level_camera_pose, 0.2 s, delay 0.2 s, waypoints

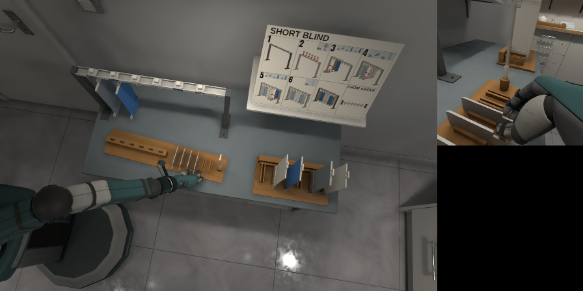R -93 1275 241, 15 84 52, 97 -2 -24, 15, tips 15 32 124, 21 61 125, 4 62 125. Base. Camera 1316, 1 96 27, 100 -1 0
R477819310515584552597498476015t500500500i500500500m500500500 B500500500

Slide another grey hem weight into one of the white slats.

R477819310516584552597496476005t500506500i500496500m500495500 B501500500
